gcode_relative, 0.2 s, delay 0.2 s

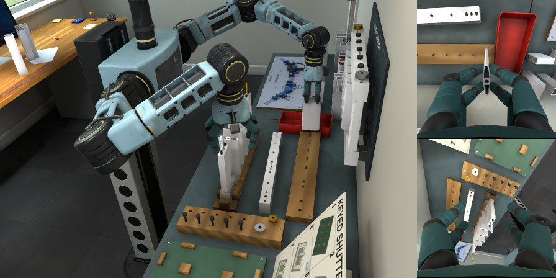R 398 -297 318, -6 16 -99, -93 -36 0, 69, tips 19 -43 131, 19 43 131, -19 43 131, -19 -43 131. L 552 212 174, 0 0 -100, -1 100 0, 3, tips 19 9 131, 19 -10 131, -19 -9 131, -19 11 130. Base. Camera 616 -1013 834, -30 77 -56, 95 30 -10

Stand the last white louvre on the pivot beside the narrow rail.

T1 G91 G1 X0.0 Y0.0 Z0.0 A0.0 B0.0 C0.0 S69.9
T2 G91 G1 X0.0 Y0.0 Z0.0 A0.0 B0.0 C0.0 S0.0
